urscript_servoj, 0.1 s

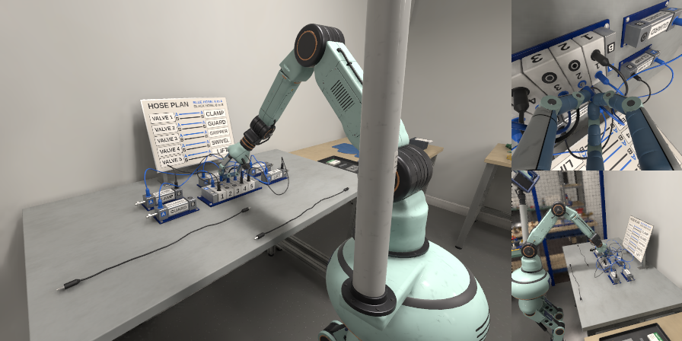R joints 6 30 106 75 32 -116, 581 67 948, 45 46 -77, 54 55 64, 6, tips 0 -19 147, 7 -1 142, -7 -1 141. Torso joints 279. Base. Camera -211 589 1321, 70 -62 -36, -66 -75 3
servoj([0.0968, 0.5271, 1.8421, 1.3102, 0.5513, -2.0228])
rq_move(244)
set_thumb([0.000, -0.019, 0.147])
set_index([0.007, -0.001, 0.142])
set_middle([-0.007, -0.001, 0.141])
set_torso([0.279])
set_base([0.000, 0.000, 0.0000])

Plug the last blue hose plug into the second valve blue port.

servoj([0.0952, 0.5534, 1.8240, 1.3199, 0.5511, -2.0324])
rq_move(237)
set_thumb([0.000, -0.019, 0.146])
set_index([-0.010, -0.005, 0.131])
set_middle([0.009, -0.005, 0.131])
